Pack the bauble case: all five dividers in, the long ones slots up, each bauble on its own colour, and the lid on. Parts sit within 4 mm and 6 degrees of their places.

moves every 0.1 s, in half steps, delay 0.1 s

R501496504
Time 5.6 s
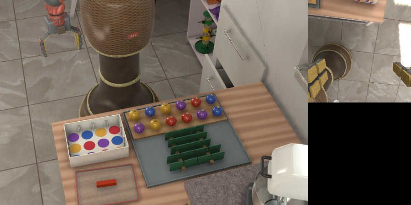C547 R416817616500600501410500457132e446670679

B503498500
B509494500
B518488500
R500500496 B527482500
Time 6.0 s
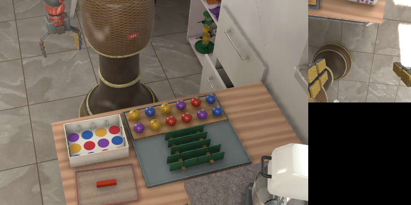C547 R415817613500600500410500457132e445670675

B534478500
B537476500
B537476500
B535478500
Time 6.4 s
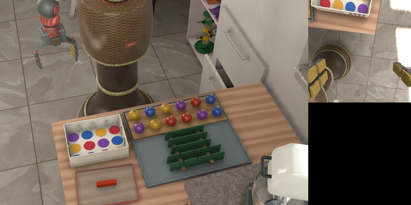C547 R413818594500600501410501457132e443671657

B530481500
B523485500
B514491500
hold
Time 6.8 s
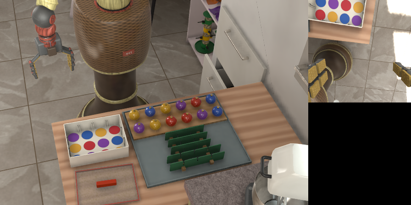C547 R411818583500600501410500457132e442670648

hold
hold
hold
hold
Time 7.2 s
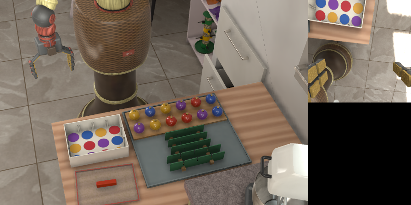C547 R411817583500600500410500457132e441670646

hold
hold
hold
hold
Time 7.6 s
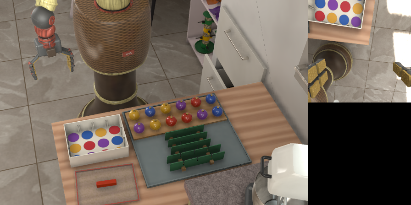C547 R411818582500600501410500457132e441670645

R501502504
R501514502e498522494
R501530502e499538496
R501544504e498548494
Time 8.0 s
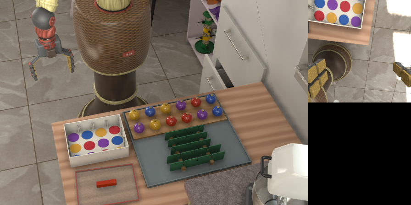C547 R411821582500600501410500457132e441674645

R501550502e496550489
R501546502e496548491
R501540504e499544496
R501534504e499542498
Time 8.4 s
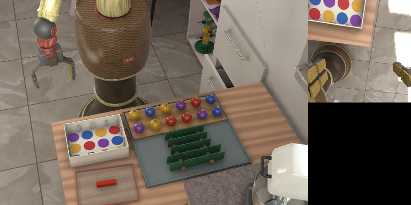C547 R411831582500600501410500457132e441681644

R501536504e499544496
R501536502e499544496
R501536502e499544496
R501536502e499544496
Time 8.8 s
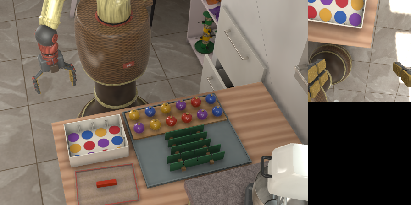C547 R411839582500600501410500457132e441690644

R501538504e499544496
R501538504e499544496
R501532504e499542498
R501522502e503534503
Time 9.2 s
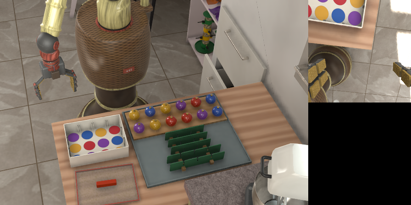C547 R411849582500600501410500457132e441701645

hold
hold
hold
hold
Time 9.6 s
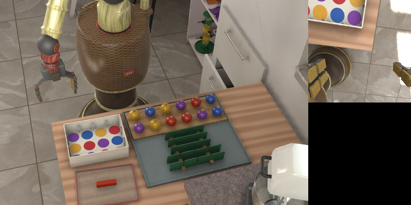C547 R411850582500600501410500457132e441703646

hold
R512498498500496500460
R529500491500492500460
R555502481500484500460
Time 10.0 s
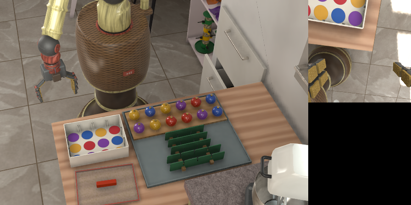C547 R414850581500600501411500455132e443703645

R575504473500478500500
R593504464500472500500
R601504462500468500460
R605504460500468500460
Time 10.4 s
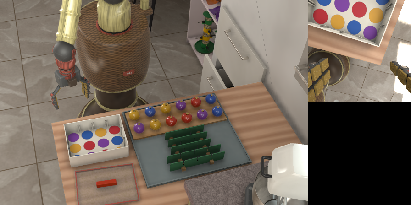C547 R432852574499600501421500438116e451704640

R604504458500468500460
R604504458499468498460
R603504461499468498460
R602502459499468498460
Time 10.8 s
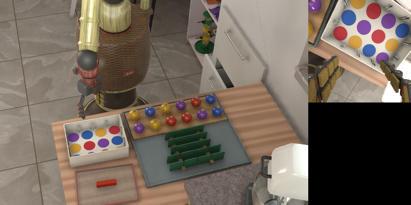C547 R451853566498600502435500424084e458706636

R604504458499468498460
R606504458499468498460
R604504458500468500461
R604504458500468500500
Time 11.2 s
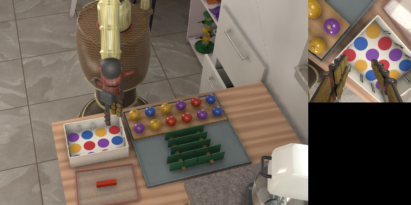C547 R475855556497600502458501409043e472711628

R605504460499468498500
R603504461499468498500
R602504459497468499500
R602504459497468499500
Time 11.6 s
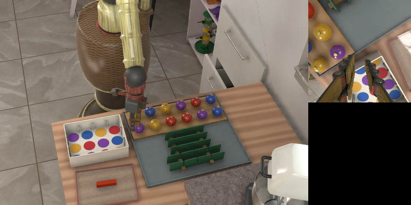C547 R497857546496600501480501402022e483717622

R602504459500468500500
R602504459500468500500
R602504459499468498500
R602504459497468499500
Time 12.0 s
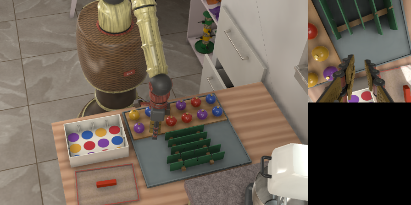C547 R517858539495600501500501400022e492723618

R599504458497470499500
R593510463497472499500
R582514467499474498500
R554518479499482498500
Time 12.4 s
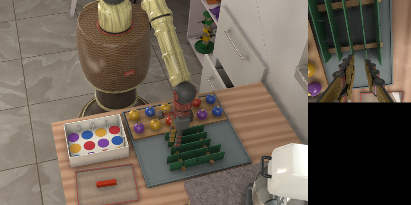C547 R537860530495600500522501402022e503734613

R526518490499490498500
R506510498
R497500499497500499500
hold
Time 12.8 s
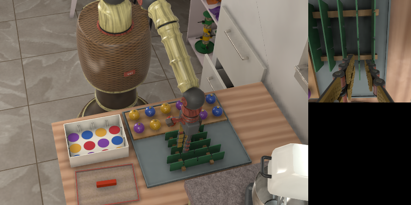C547 R543864527495600499528501404022e507740610

R498496501
hold
hold
R496494501
hold
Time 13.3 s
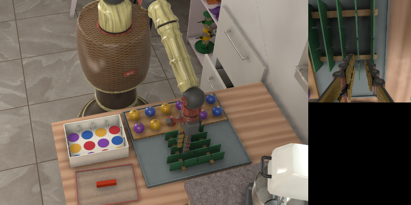C547 R543864527495600499528500404022e508740610

hold
R497496503
hold
hold
R506502504
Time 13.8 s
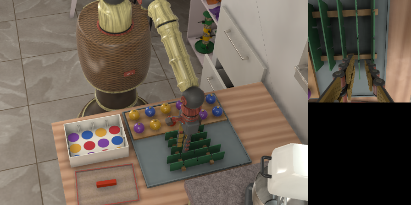C547 R543863528495600499528500404022e507739611

R518508508501500497500
R535518514502500495500
R548526518502500493500
R546534519
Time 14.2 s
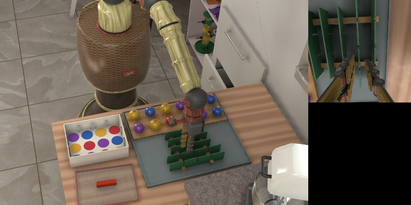C547 R550867530498600500528501404022e511743610

R534538515500500496500
R516534509
R503524503
R499512503
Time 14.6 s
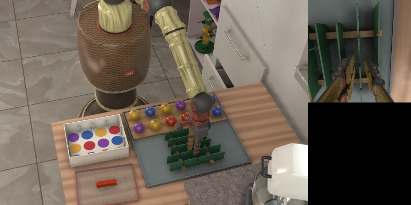C547 R555874532499600500528501404022e513747610

hold
hold
R498496501500500500478
hold
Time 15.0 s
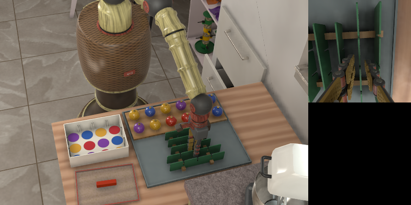C547 R555876532500600500528500404022e513748609

hold
hold
hold
hold
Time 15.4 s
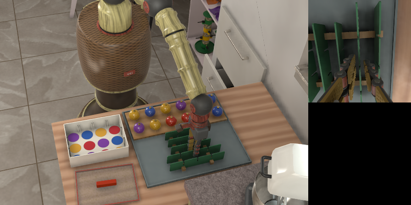C547 R555876532500600500528501404010e514748609

hold
hold
hold
hold
